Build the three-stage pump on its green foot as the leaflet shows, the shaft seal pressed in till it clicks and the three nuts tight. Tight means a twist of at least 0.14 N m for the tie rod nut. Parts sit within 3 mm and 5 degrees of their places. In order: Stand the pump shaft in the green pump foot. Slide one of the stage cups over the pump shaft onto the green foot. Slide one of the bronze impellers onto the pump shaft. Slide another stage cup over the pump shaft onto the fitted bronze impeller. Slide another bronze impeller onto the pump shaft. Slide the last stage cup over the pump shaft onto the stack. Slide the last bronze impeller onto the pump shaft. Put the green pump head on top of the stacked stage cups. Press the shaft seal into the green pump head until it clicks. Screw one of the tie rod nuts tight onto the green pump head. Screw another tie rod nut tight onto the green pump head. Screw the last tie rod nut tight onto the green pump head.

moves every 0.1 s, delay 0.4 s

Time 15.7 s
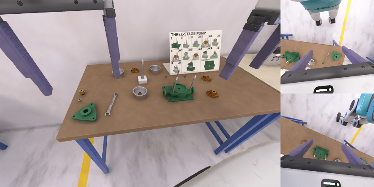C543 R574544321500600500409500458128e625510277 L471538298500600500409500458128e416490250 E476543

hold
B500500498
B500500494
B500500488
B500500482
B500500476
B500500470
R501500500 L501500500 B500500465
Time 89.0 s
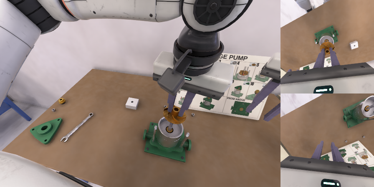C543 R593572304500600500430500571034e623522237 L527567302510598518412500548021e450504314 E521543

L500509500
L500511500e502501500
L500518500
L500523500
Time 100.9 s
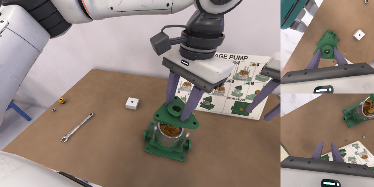C543 R593572303500600500430500571034e623522237 L528567302500600500448500585053e453506315 E521543

L500513500
L500507500
L500505499
L500505499
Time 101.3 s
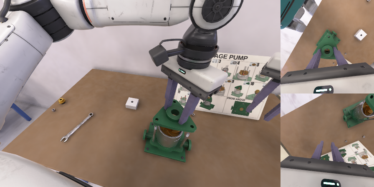C543 R593572303500600500430500571034e623522237 L528574302500600500448500585053e453510316 E521543

L500505499
L499505500
L499506500
L500507500e501501500
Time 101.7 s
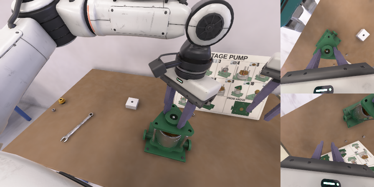C543 R593572303500600500430500571034e623522237 L528579302500600500448500585053e454512317 E521543

L500506500e501500500
L500504500e501501500
L500501500501500500500e501500500
Le501500500
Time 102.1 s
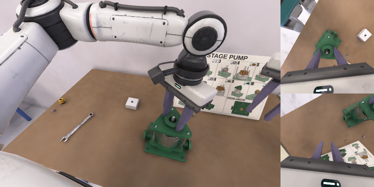C543 R593572303500600500430500571034e623522237 L528583302500600499448501585053e454513318 E521543

hold
hold
L500500500500500500514
L500500500500500500513
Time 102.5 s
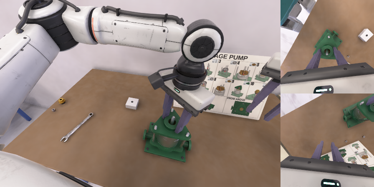C543 R593572304500600500430500571034e623522237 L527585302500600500448500585053e454514318 E521543

hold
hold
L499498499
L499486499
L497473501e496485495
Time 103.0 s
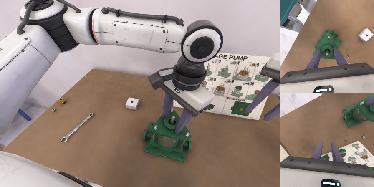C543 R593572304500600500430500571034e623522237 L528585303500600500448500585067e454515318 E521543

L484469507500499500500
L470474512500498500503
L459488516500498500500
L453501519500498501497
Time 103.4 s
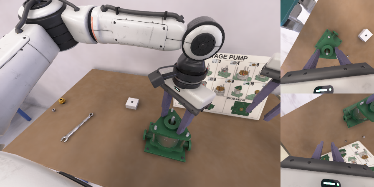C543 R593573303500600500430500571034e623522237 L527580302500600500448500585066e453511317 E521543

L452509520500497501500e452510499
L452512520500497501493e452510495
L452512519500498501500e453512492
L452511519500498501500e454514489
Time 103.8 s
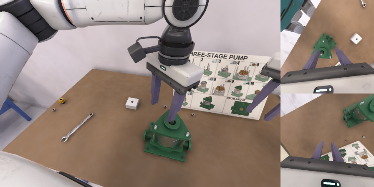C543 R593572304500600500430500571034e623522237 L513572308501600500446500584069e435511317 E521543

L452512519500497501500e456515486
L452512520500497501500e457515483
L452512519500497501500
L453512519500497501496
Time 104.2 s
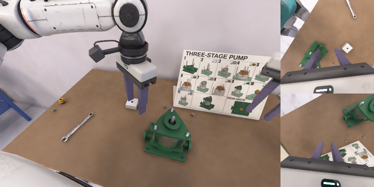C543 R593572304500600500430500571034e623522237 L491577317500600500442500582062e413516314 E521543

L453512520500497501500
L452511520
L452512519500498500500
L452512519501497500500
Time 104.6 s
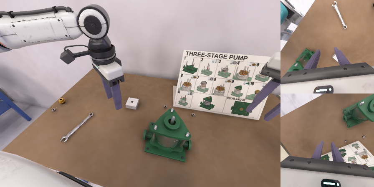C543 R593572304500600500430500571034e623522237 L470582325500600500439500579058e395524305 E521543

L452512520501497501500
L453511520500497501497
L453511519500497501500
L452512519501498501496
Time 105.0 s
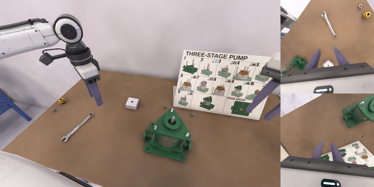C543 R593572304500600500430500571034e623522237 L448588334501600500436501577058e383531294 E521543

L452512520501498501500
L453512520500497501500
L453511520500497500500
L453511519501497500500
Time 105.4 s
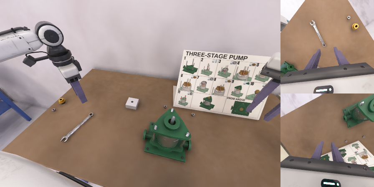C543 R593572304500600500430500571034e623522237 L427593343500600500433500574054e377535286 E521543

L453512519501497501500
L456513519501498501503
L468517514501498501500
L482519508
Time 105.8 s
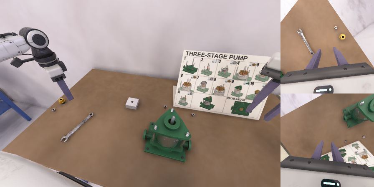C543 R593572304500600500430500571034e623522237 L405598351501600499430501571054e375537283 E521543

L493512504501500501495
hold
L500500501
L500500500500500500505
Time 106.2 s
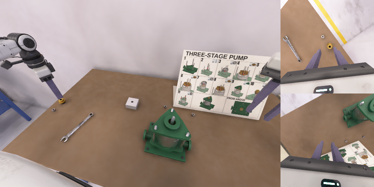C543 R593572304500600500430500571034e623522237 L389605358500600499427501569057e376538284 E521543

hold
hold
R494508508500503500500 L501509501
R487516517500505500500 L501517501500499500500
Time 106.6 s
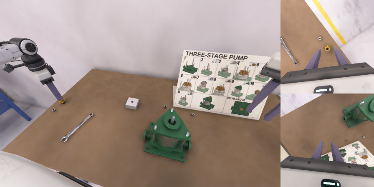C543 R593572304500600500430500571034e623522237 L387607359500600500428499569052e376538284 E521543

R481522525500506500500 L500517501
R478526529500508500500 L500512500
R477529531501509500500 L500508500
R477529531501508500505 L500505500500500500460
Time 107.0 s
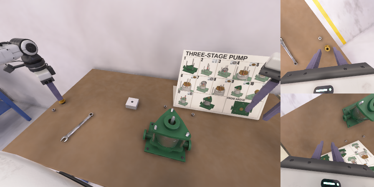C543 R591575306500600499432500573034e621523241 L388610359500600500428500569052e376538285 E521543

R476529532501508500500 L500502500500500500460
R476529532501509500500 L500501500500500500460
R477529531501509500500 L500500500500500500460
R480528528501508500505 L500500500500500500475
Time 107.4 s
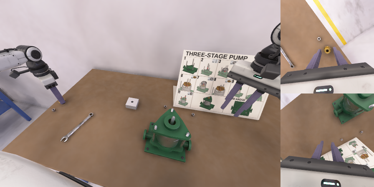C543 R582587319500600499441501581034e613527254 L388615359500600500427500568052e376539285 E521543

R486526519501505500497
R493523510501503500500
R498513504
R499504501501500500500
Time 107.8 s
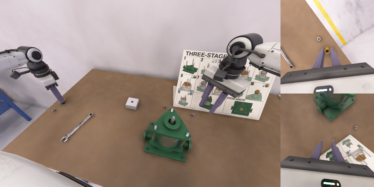C543 R571600332500600499452501588039e600533266 L388615359499600500427500568025e376539285 E521543

hold
L500498500
L500489500
L500479500
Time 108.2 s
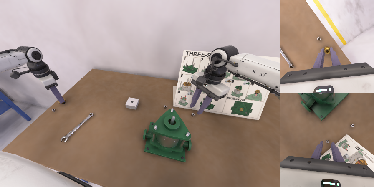C543 R568607336500600499456501590036e597537268 L388615359499600500427500568025e376539285 E521543

L500477500
L500481500
L500489500
hold
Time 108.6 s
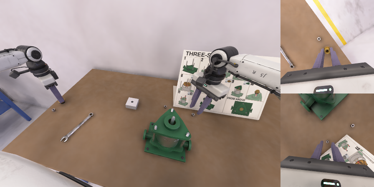C543 R568607336500600500456500590036e598537267 L388612359500600500427500568025e376538285 E521543

hold
hold
R501512501 L512496495
R502524502 L524492490
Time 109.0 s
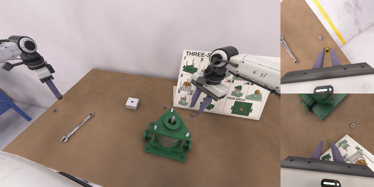C543 R568607336500600500456500590036e598537267 L388605359500600500427500568025e376538285 E521543

R501526502 L535489486
R500522501 L543487483
R500515500 L546486481
R501509500500500500464 L548485480
L549485480
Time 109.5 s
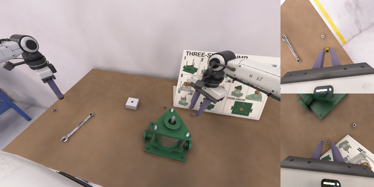C543 R569614337500600500456500590036e597541268 L395603356499600501427499568025e375537283 E521543

L548485480
L548485481e510493514
L549486481499501499500e512492517
L548486480e515490519
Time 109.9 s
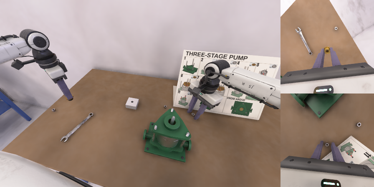C543 R569620337500600499456500590036e596543268 L416597348499600501427499568025e376537285 E521543

L548486480e517491521
L548485481
L548485481
L548485481
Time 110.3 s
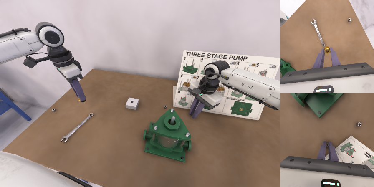C543 R569620337500600500456500590012e596543268 L437590339499600500428499569025e381533292 E521543

R500498500 L548486480
R500489500 L548486480e533484522
R500480500 L548485481
R500477500 L547485481
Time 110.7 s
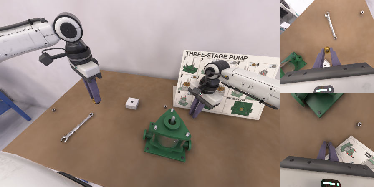C543 R569620337500600500456500590012e596543268 L458584330499600500427499569025e392529303 E521543

R500481499500500500500 L547486481
R500489500 L548485481
R500496500 L548485481500501499500e547484510
L548486480e546481505
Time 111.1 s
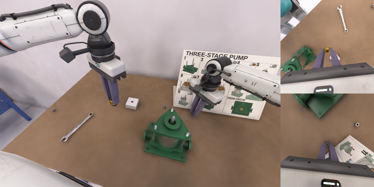C543 R569614337500600500456500590012e597539268 L480577322499600500428499569025e409522313 E521543

L548486480e547484502
L547488481e548488500
L546491482e546490497
L538496484
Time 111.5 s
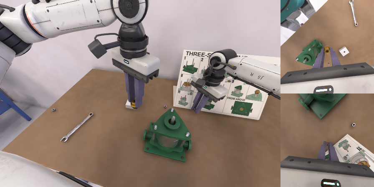C543 R569610337500600500456500590012e597538268 L501571313499600500428499569025e431514318 E521543

L528500488
L515501495
L504501499
hold
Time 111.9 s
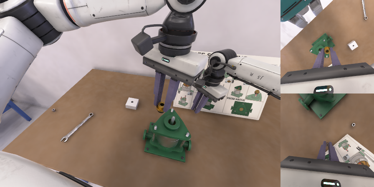C543 R569610337500600500456500590012e597538268 L522566305499600500428499569025e451510317 E521543

hold
L500504500
L500509500
L499510500
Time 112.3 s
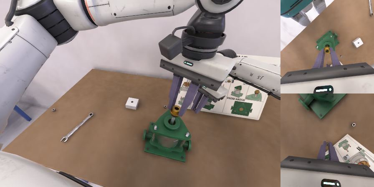C543 R569610337500600500456500590012e597538268 L528567302500600500428500569025e454510316 E521543

L499509500
L500509500
L500511500
L500515500
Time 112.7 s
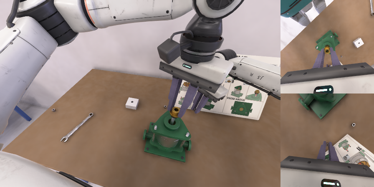C543 R569610337500600500456500590012e597538268 L527569302500600500428500570025e454512317 E521543

L500518500
L500515500
L500510500
L500507500
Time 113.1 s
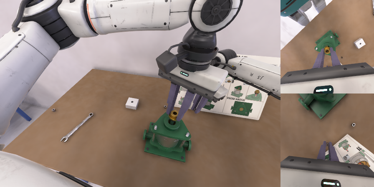C543 R569610337500600500456500590012e597538268 L527574302500600500428500569025e454514318 E521543

L500507500
hold
hold
L500503500
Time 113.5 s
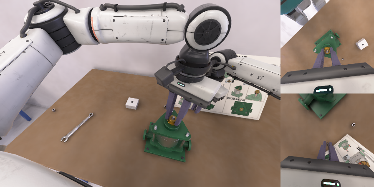C543 R569610337500600500456500590012e597538268 L527580302500600500428500569025e454517319 E521543

L500501500
L500499500e499496499
L500498500
hold
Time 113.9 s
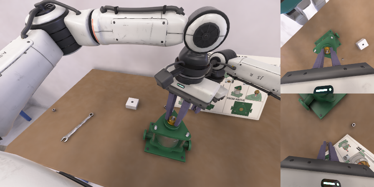C543 R569610337500600500456500590012e597538268 L528580302500600500428500569025e454517319 E521543

hold
L500498500500500500514
hold
hold
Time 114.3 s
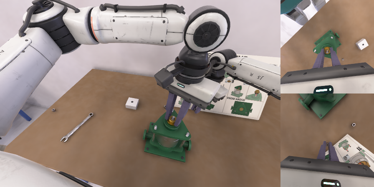C543 R569610337500600500456500590012e597538268 L527580302500600500428500569025e454516319 E521543

hold
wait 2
L499493500
L497479501
R498495497500497500500 L485476504500497500500
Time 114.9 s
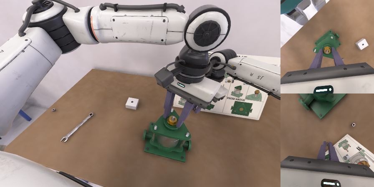C543 R569610337500600500456500590012e597538268 L527579302500600500428500569039e454516319 E521543

R495487492500492500500 L467486509500493500500
R489481485500484500500 L455497513500491500500
R483477477500475500500 L451505514500489500500e450505500
R481476472499469500500 L451510514500489501500e450507497
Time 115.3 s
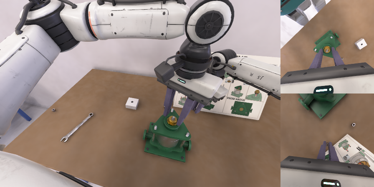C543 R569610337500600500455500589012e597538268 L526573303500600500428500569039e451513318 E521543

R480475471499468500500 L452512514500489501500e451510494
R480476470499468500500e507485492 L452512514499489501503e453512491
R480476470499467500500 L451512514499490501500e452513487
R479476470499467500500 L452512514500490501500
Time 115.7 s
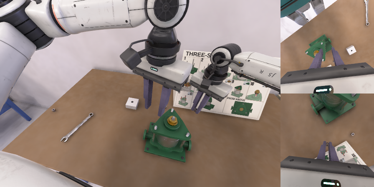C543 R563601329500600501431500572012e603533264 L506573308501600501418500557039e429515318 E521543

R479476470499468501500 L452512514500490501496
R480476470499468500500 L452512514500490501500
R479477470499467500500 L452511514500489501500
R479482471499468500500 L452511514500489501506
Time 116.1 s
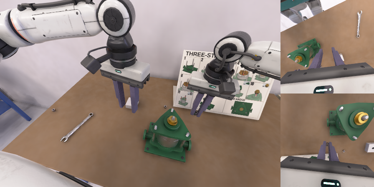C543 R554590316501600501404500529012e606527260 L485578315501600500410501543042e407521312 E521543

R480488472499469500500 L452512514500490501500
R483494476499473500500 L452512514501490501500
R487498481499479500500 L452511514501489500500
R492499488499487500500 L452511514500489500500
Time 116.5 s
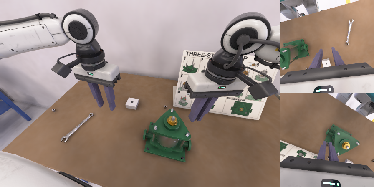C543 R545580302500600501402500479012e606523259 L463584321500600500404501528038e389529301 E521543

R497500495 L452511515500490501500
R499501499499499500500 L452512515500490501500
L452512514500490501500
R500500500 L452511514501489501500
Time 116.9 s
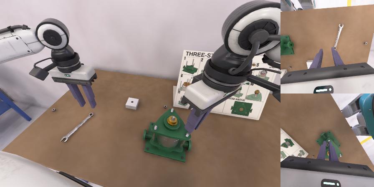C543 R538578293500600501417501445012e605523260 L442589327501600500401501512038e377535286 E521543

L452511514501489501500
L453511514500490501500
L453511515500490501500e496505489
Re501498499 L452512514501490500503e497505492
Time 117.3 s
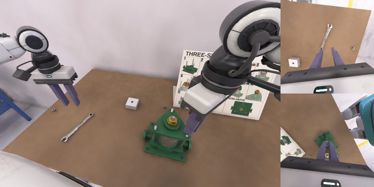C543 R538578292500600500418500443012e605523260 L420594333500600500400500496038e371538275 E521543

L452512514501489500500e498503494
L461514512501491501500
L476520507500495501500
L488516504500498501496
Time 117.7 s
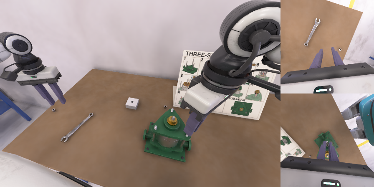C543 R538577292500600500418500443012e605522260 L398599340500600499402500480038e369539270 E521543

L496507501
hold
L501500500501500500506
hold
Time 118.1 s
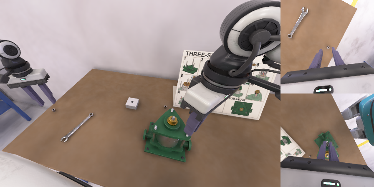C543 R538577292500600500418500443012e605522260 L384606344501600499405500469041e369539270 E521543

hold
L500500500
hold
hold
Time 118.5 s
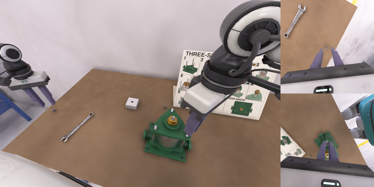C543 R538577292500600500418500443012e605522260 L383607344500600500405500469037e369540270 E521543

R500505500 L500512500500499500500
R500511500 L501524501
R500511500501500501500 L501526501
R500509500 L500522500
R500508500500500500500 L500514500
R500508500 L500508500
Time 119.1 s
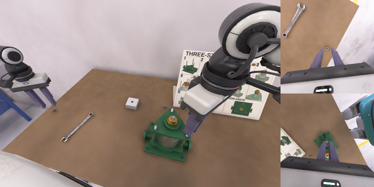C543 R538580292500600500418500443012e605523260 L383613344500600500405500468037e369540270 E521543

R500505500 L500503500500500500500
hold
L500500500
L500500500500500500464
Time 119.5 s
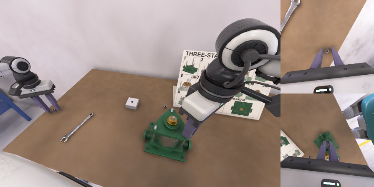C543 R538584292500600500418500443012e606525260 L383620344500600500405500468037e369540271 E521543

hold
hold
hold
hold
hold
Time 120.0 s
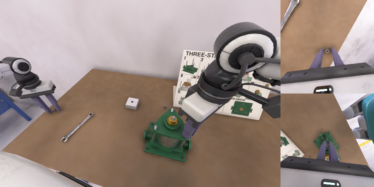C543 R538584292500600500418500443012e606526260 L383620344500600500405500468028e369540271 E521543

L500498500
L500489500
L500480500
L500478500
L500480500
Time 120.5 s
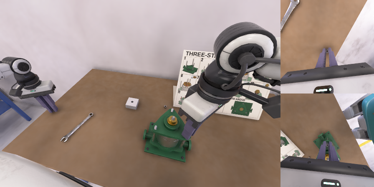C543 R538584292500600500418500443012e606526260 L383620344500600500405500468012e369540271 E521543

L500489500
L500497500
hold
hold
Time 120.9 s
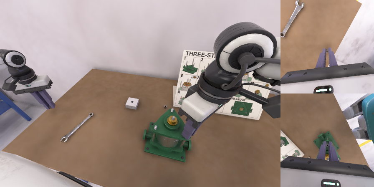C543 R538584292500600500418500443012e606526260 L383611344500600500405500468012e369539270 E521543

R500501500500525500500
R500501500500549500500e500492498
R500501500500557500500
R500501500500558500500
R500501500500558500500e499490498
